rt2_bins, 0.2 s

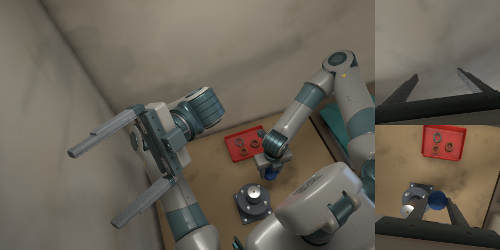R 361 -139 181, 0 0 -100, -22 -98 0, 57. L 238 322 946, -36 88 30, -60 3 -80, 128. Camera -9 213 1379, 53 -12 -84, -45 -88 -16

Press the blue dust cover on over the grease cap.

0 117 159 144 128 128 128 161 128 128 128 128 128 128 0
